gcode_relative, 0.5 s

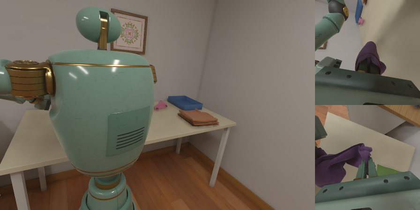R 497 88 264, 18 34 -92, 94 23 27, 7. L 385 66 248, 26 -89 -37, -8 36 -93, 4. Base. Camera -566 320 564, 64 -70 -31, -71 -70 11

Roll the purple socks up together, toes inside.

T1 G91 G1 X-5.7 Y0.7 Z-4.4 A2.4 B4.1 C0.2 S4.5
T2 G91 G1 X-0.3 Y-0.2 Z-2.4 A5.1 B-14.6 C-6.8 S0.0
